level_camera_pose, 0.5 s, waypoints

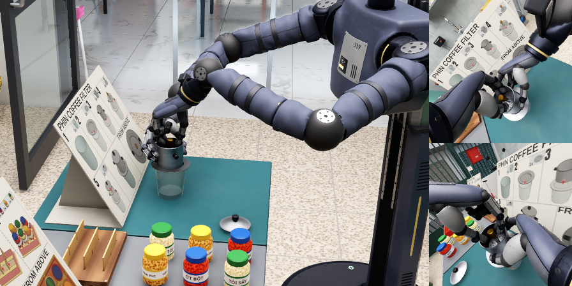R -98 811 1654, 37 48 -80, -91 0 -42, 60, tips 15 10 124, 23 85 126, 7 84 125, -10 43 56, -22 42 51. L -95 772 1650, 1 100 -2, 95 -2 -30, 23, tips 15 -28 125, 24 -66 125, 7 -66 126, -10 -41 66, -21 -39 59. Base. Camera 929, 1 43 90, 100 -2 0
R475703663537548420409500458060t500500500i500500500m500500500r500500500l500500500 L476693663501600498595498470023t500500500i500500500m500500500r500500500l500500500 B500500500

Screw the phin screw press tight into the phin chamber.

R475703663537548420409500458045t503535493i499482498m499480496l501499501 L476693663501600498565501576006t500491500i500508500m500509500 B499500500
